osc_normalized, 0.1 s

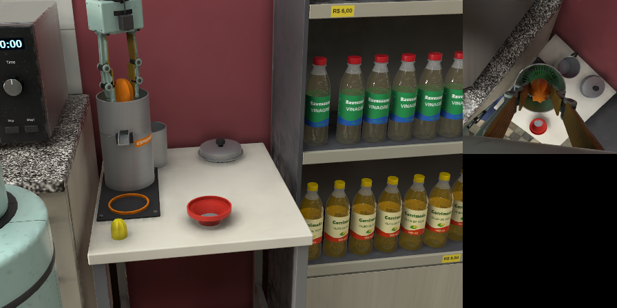R 750 -219 277, 0 0 -100, 55 -84 0, 56. Camera -703 -308 703, 91 -13 -40, -14 -99 -1

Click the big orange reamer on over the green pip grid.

[0.003, 0.000, -0.038, 0.000, 0.000, 0.000, 0.46]
